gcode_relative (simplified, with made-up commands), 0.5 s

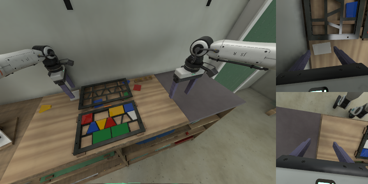R 512 -237 113, 0 0 -100, -31 95 0, 96. L 588 443 59, 0 0 -100, -91 -42 0, 99. Base. Head 0 46. Camera 151 0 501, 70 0 -72, 0 -100 0

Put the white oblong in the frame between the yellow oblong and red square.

T2 G91 G1 X-0.3 Y0.1 Z-16.0
